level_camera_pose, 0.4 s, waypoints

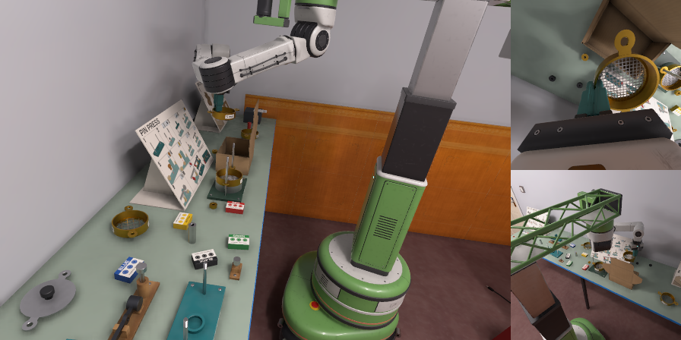R -128 350 1292, -1 100 0, 61 1 -79, 4. Base. Camera 586, 5 44 90, 99 -10 0
R468588573499600500561501421004 B500500500

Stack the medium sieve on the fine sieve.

R473587535500600500589500454000
